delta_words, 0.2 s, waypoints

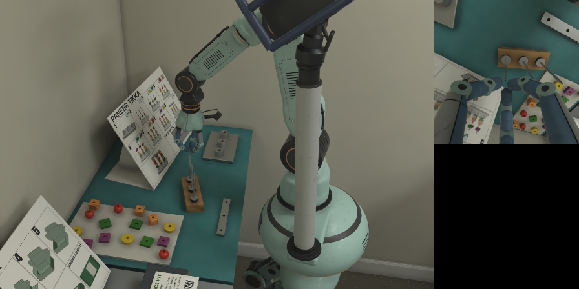R -54 805 1115, 0 100 0, -26 0 -97, 7, tips 0 -15 144, 9 5 143, -9 5 143. Base. Camera 978, 2 58 82, 100 -4 0

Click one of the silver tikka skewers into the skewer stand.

R down 30 away 1 open 13t500496503i508504504m492504504 B500500500
